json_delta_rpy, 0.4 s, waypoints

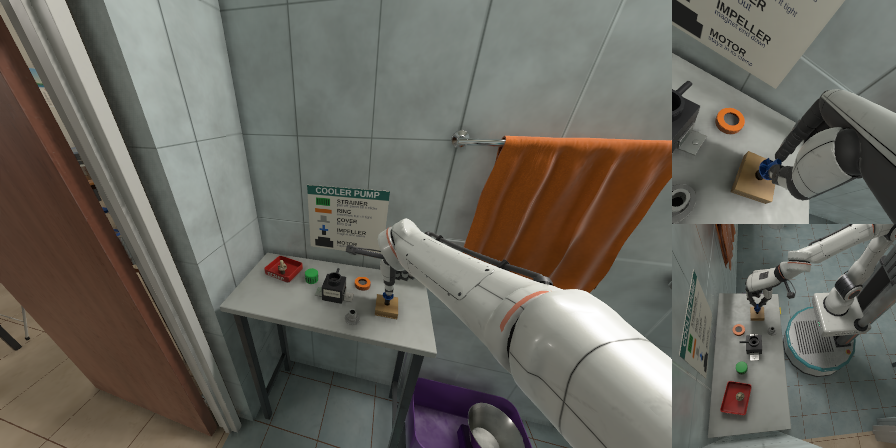R 573 102 98, 7 0 -100, 98 -19 7, 0, tips 22 51 176, 23 79 178, 9 62 96, -14 57 86, -30 57 77. Camera 31 173 586, 87 16 -46, 18 -98 0

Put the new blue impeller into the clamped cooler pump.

{"arm": {"position": {"x": -0.4, "y": -0.6, "z": 7.4}, "thumb": {"thumb_x": 0.9, "thumb_y": 9.1, "thumb_z": -2.6}, "index": {"index_x": 2.0, "index_y": -8.5, "index_z": -2.9}, "middle": {"middle_x": 0.0, "middle_y": 0.2, "middle_z": -5.3}, "ring": {"ring_x": -1.1, "ring_y": 1.4, "ring_z": -5.4}, "little": {"little_x": -0.4, "little_y": 1.6, "little_z": -4.1}}}
